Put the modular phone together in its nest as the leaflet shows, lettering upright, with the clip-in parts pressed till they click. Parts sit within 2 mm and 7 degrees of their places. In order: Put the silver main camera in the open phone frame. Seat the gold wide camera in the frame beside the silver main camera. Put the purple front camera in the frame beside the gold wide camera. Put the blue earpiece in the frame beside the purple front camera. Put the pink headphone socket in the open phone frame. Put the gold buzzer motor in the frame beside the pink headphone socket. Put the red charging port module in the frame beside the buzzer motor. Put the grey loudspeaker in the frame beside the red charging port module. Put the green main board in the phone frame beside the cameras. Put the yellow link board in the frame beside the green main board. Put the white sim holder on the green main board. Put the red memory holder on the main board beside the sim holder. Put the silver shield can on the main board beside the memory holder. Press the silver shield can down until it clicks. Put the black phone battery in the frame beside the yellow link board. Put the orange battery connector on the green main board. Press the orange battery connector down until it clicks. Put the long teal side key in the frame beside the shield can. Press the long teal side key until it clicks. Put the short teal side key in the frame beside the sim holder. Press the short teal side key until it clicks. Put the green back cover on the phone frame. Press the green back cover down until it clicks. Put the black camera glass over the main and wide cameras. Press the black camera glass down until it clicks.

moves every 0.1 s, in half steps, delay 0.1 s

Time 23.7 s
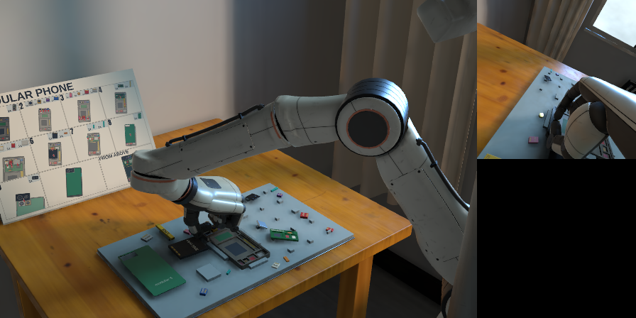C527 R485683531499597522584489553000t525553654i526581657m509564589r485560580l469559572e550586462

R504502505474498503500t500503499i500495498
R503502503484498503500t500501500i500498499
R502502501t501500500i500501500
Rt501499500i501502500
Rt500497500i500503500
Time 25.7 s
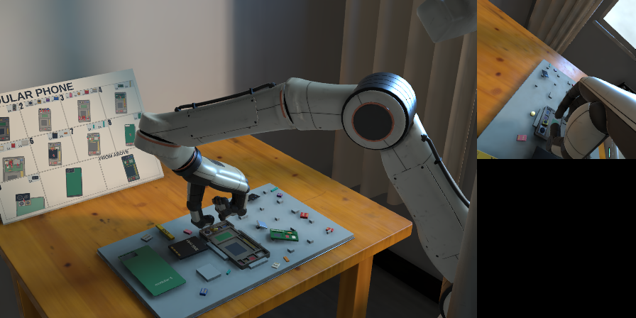C527 R487676528500600500584500555002t525550655i525584657m509562603r486557592l470554582e553585465

R503498497500492500500t500496500i500503500r500500501
R505496494499482502500i500502499l500501501
R506494492497466503500
R507492490497452505500
R506490486495440506500
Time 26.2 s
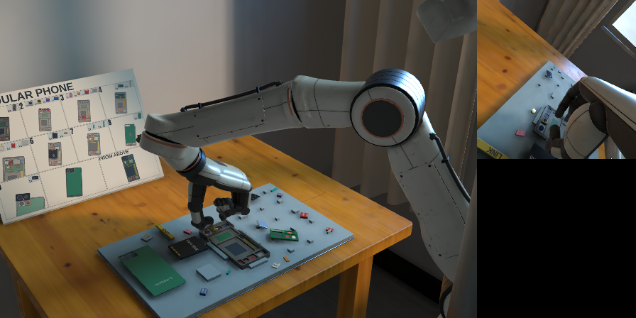C527 R487676527499600499575501566007t524546655i525587656m509562606r486557594l470555584e558582463

R506488484493430506500
R506490484493434504500
R506490486495444504500
R505492490497460503500
R505494494497476503500
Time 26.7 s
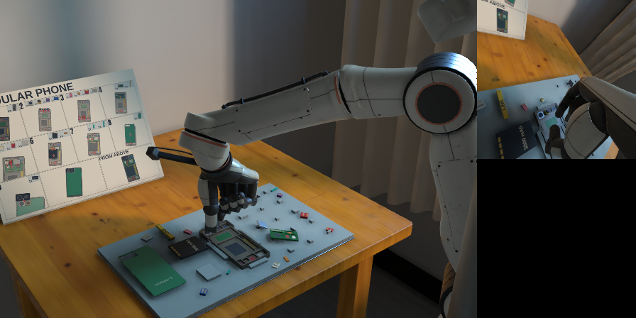C527 R488674523499600492526508596008t524546655i525587656m509562606r486557594l470556584e575574456

hold
hold
hold
R496506501
R488512503
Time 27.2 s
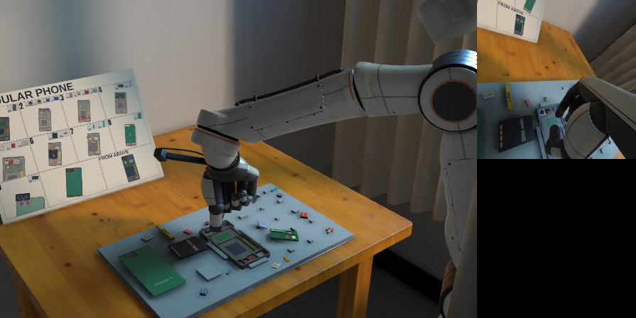C527 R489674522499600491515510598008t524546655i525587656m509562606r486557594l470556584e578573454

R485520504500498500500
R487524504
R492522500501500502500
R498514499
R502508499
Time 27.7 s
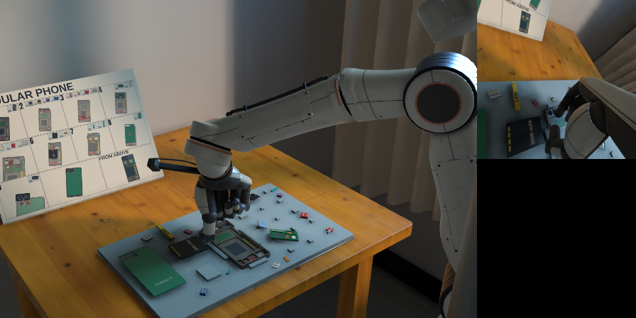C527 R485680523499600490515510598008t524546655i525587656m509562606r486557594l470556584e574574456

R504504499
R504508501
R504510505
R502508506
R502502506i499502501
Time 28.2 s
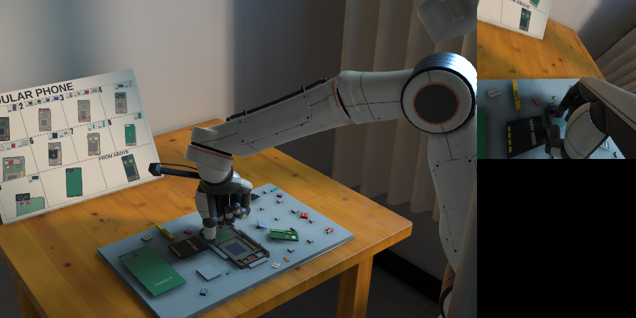C527 R485683524499600491515510598007t524546655i526585655m509562606r486557594l470556584e573575457

R502500506
R504498507i499504502
R504498505i499505503
Ri498506503
Ri498507504
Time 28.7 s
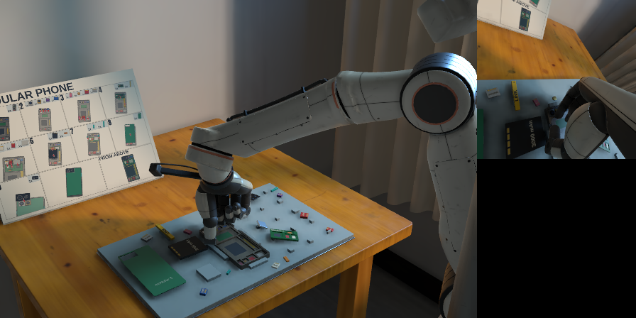C527 R485683524498600491514509599006t524546655i526583655m509562605r486557594l470556584e573575457

Ri498508504
R503492503i499509504
R503484503i499510504
R509476502506500498500
R516472499510500499500i498509503
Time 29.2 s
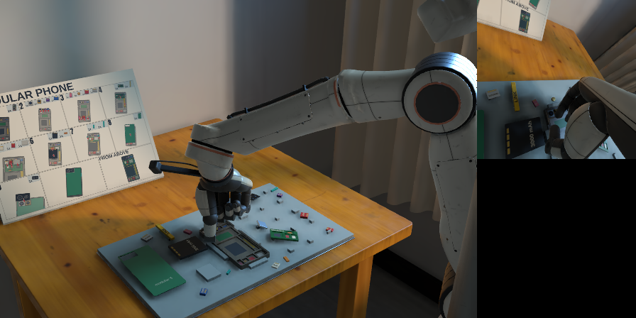C527 R485680524498600492514509599007t524546655i526586656m508562606r486557594l470556584e573574457

R519478494512500499500
R517482495512500499500i500497499
R512490497i501494498
hold
hold
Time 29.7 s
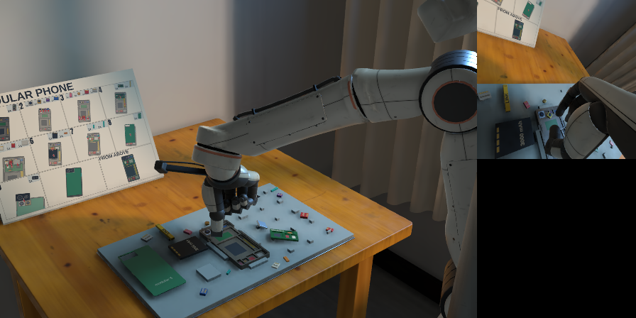C527 R489676524499600500514500599009t524546655i525590658m508562606r486557594l470556584e578573454

R502500499i500498499
hold
R504500499
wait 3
R502498501502494499500
R501498504504484499500
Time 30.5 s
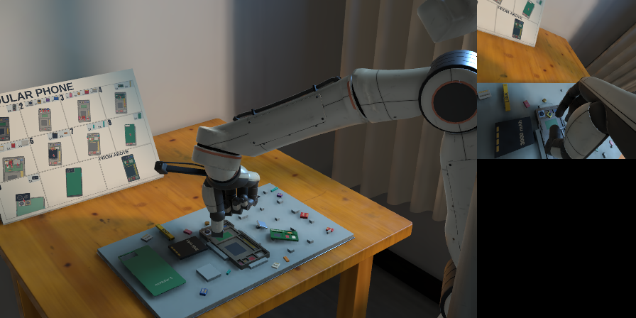C527 R489676524500600500514500599008t524546655i525588657m508562606r486557594l470556584e578573454

R500498508504470501500
R500498515506456500500
R501498518507444502500
R502498520507438504500
R504496520508436506500
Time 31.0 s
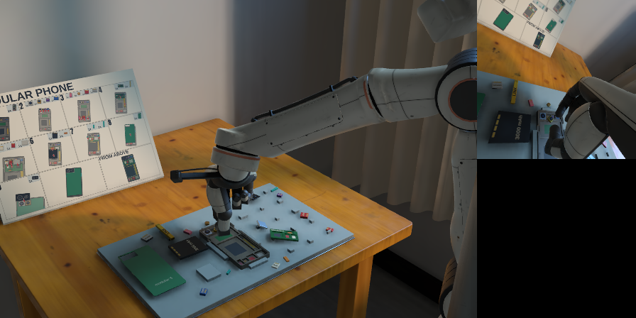C527 R489677527500600505481495598008t524546655i525588657m508562606r486557594l470556584e585571452

R504496520508436506500
R503496516506452507500
R501496512504468507500
R503496510504476505500
R503496510504476505500
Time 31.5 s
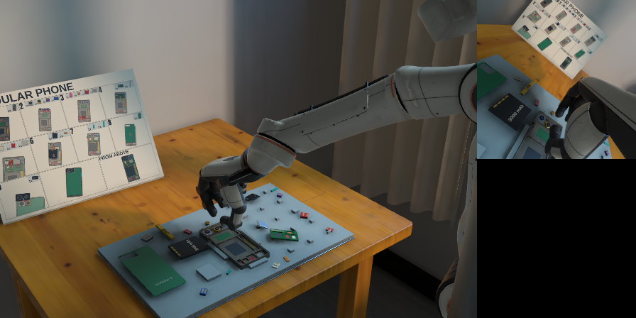C527 R489677532494599509437489577008t524546655i525588657m508562606r486557594l470556584e592570450

R502498508501480504500
R502498508501484504500
hold
R502498501501498502500
hold
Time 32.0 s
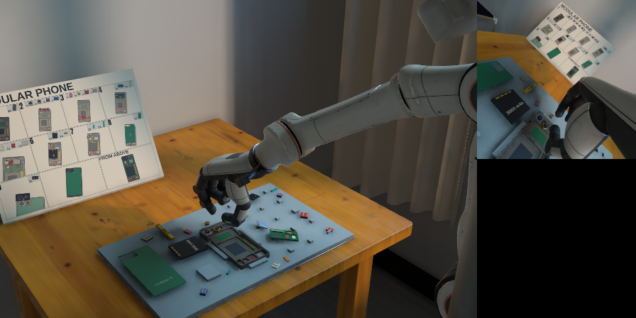C527 R488676534490599510425486565008t524546655i525588657m508562606r486557594l470556584e593570450

R502498499
hold
R498504494
R494512487
R492522486
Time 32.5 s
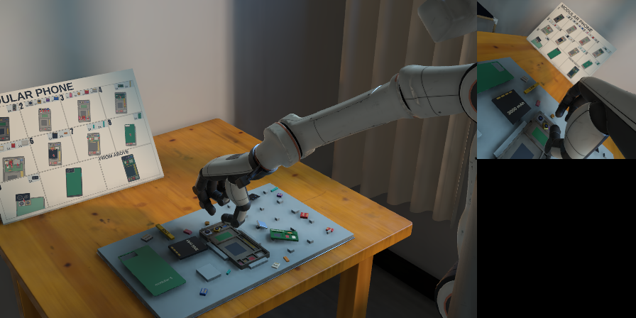C527 R488677533490599510425486565008t524546655i525588657m508562606r486557594l470556584e593570450

R490526488
R494522493
R499512498
R502508499
hold
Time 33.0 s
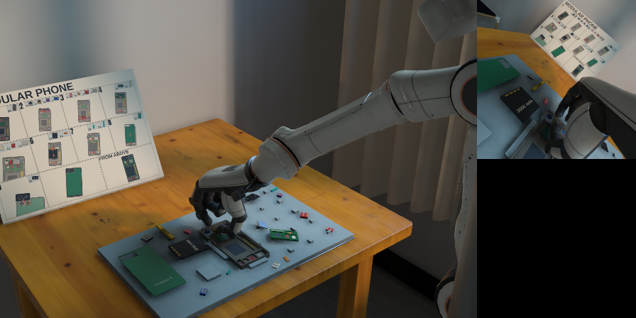C527 R486683531490599510425486565008t524546655i525588657m508562606r486557594l470556584e590571452

R499502502
hold
R499498502
R497498503
R497498503
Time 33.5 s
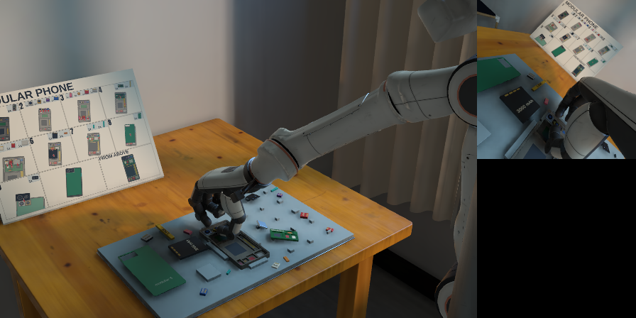C527 R485683532490599510425486565008t524546655i525587656m508562606r486557594l470556584e589571453

R497498503
R497498503
R497500503
R499500502
R499498502
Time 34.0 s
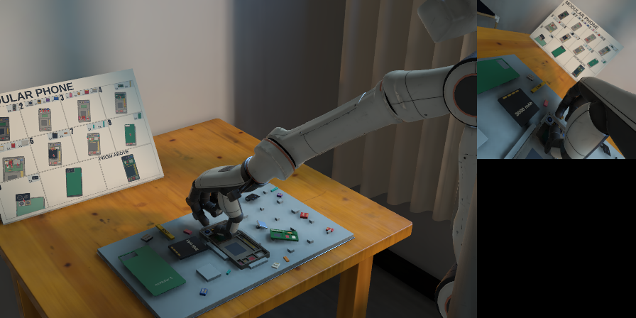C527 R484683533490599510425486565008t525545655i525588657m508562606r486557594l470556584e588571454

R498498501
hold
R502498499
R504496499
R504492499
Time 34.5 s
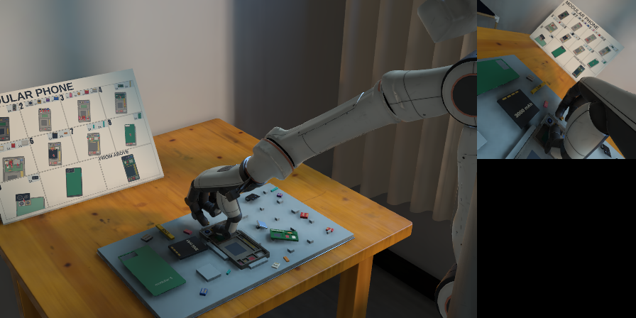C527 R484683533490599510425486565008t525546655i525588657m508562606r486557594l470556584e588571454

R504486501
R507476508494500495500
R508468514490500488500
R509472516487500485500
R508480514488500487500
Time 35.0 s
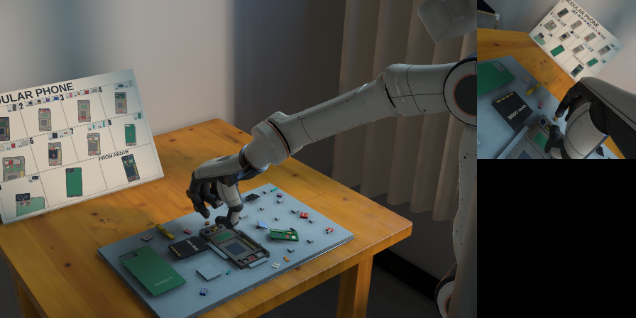C527 R485678534495600505425493566008t525546655i525588657m508562606r486557594l470556584e588571454

R507490508
hold
R502498499499500498500
R502498499
hold
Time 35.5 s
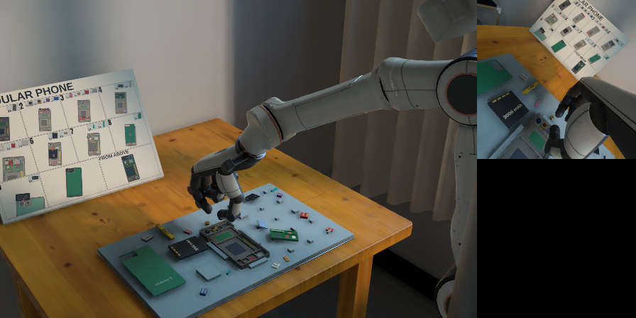C527 R486676536500600501425500566008t525546655i525588657m508562606r486557594l470556584e587571456

hold
R504498499500494500500
R508496500500488500500
R513494500500478500500
R516494499498470499500
